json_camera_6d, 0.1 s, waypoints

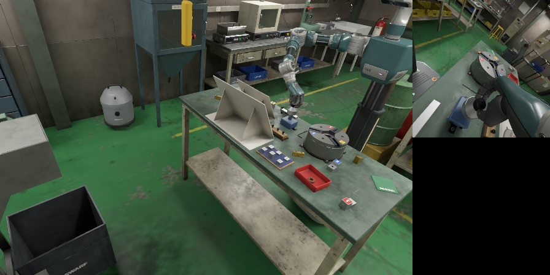R 525 -197 1462, -4 81 58, 56 50 -66, 17, tips 6 31 123, 25 60 125, 5 65 125, -10 40 59, -21 39 53. Base. Camera 1618, 6 -82 -58
{"arm": {"position": [0.525, -0.197, 1.462], "rotation": [0.827, -0.300, 0.475, 0.561, 0.501, -0.659], "gripper": 0.017, "thumb": [0.006, 0.031, 0.123], "index": [0.025, 0.060, 0.125], "middle": [0.005, 0.065, 0.125], "ring": [-0.010, 0.040, 0.059], "little": [-0.021, 0.039, 0.053]}, "base": [0.000, 0.000, 0.000]}

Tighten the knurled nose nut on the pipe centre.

{"arm": {"position": [0.524, -0.197, 1.459], "rotation": [0.976, -0.087, 0.201, 0.214, 0.573, -0.791], "gripper": 0.001, "thumb": [0.024, 0.065, 0.108], "index": [0.021, 0.045, 0.119], "middle": [0.005, 0.048, 0.117], "ring": [-0.010, 0.041, 0.057], "little": [-0.021, 0.040, 0.052]}, "base": [0.000, 0.001, 0.000]}
